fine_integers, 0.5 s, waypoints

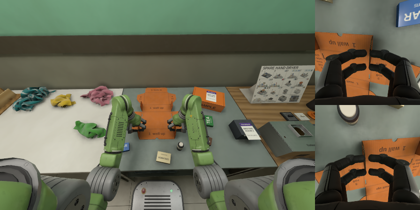R 440 -111 69, -1 20 -98, -1 98 20, 5, tips 18 -11 127, 18 10 128, -18 9 128, -18 -10 127. L 438 119 69, 1 -20 -98, -2 98 -20, 4, tips 18 11 127, 18 -9 128, -18 -10 128, -18 11 127. Base. Head 0 50. Camera 108 0 696, 65 0 -76, 0 -100 0
44003,-11061,6878,129,-31198,-3202,507,1844,-1142,12747,1842,965,12834,-1842,915,12801,-1842,-1041,12733,43815,11863,6866,-244,31218,-3107,446,1844,1124,12737,1842,-921,12789,-1842,-973,12800,-1842,1083,12740,0,0,0,-3,8677

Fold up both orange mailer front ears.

43962,-6086,4218,122,-30951,-4883,1195,1844,-1486,13012,1842,1584,13095,-1842,1541,13091,-1842,-1639,13110,43819,6861,4254,-250,31031,-4891,1176,1844,1543,13095,1842,-1548,13072,-1842,-1562,13076,-1842,1587,13177,6,-4,1,11,8669
